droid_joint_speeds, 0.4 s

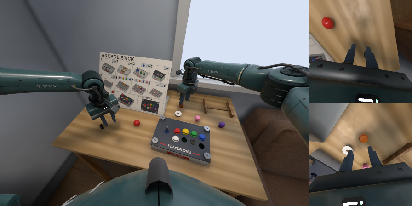R joints 89 19 -105 57 -82 77 -6, 594 -152 74, -1 0 -100, 67 -74 -1, 40. L joints 102 48 -117 110 -88 71 -80, 428 212 92, 0 -1 -100, -64 77 0, 27. Torso joints 362. Base. Camera 112 2 515, 72 2 -69, 3 -100 0

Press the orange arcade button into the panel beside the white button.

[-0.08, -0.20, 0.02, -0.43, 0.02, 0.01, -0.19, 0.63, 0.00, 0.00, 0.00, 0.00, 0.00, 0.00, 0.00, 0.76, 0.000, 0.000, 0.000, 0.000]
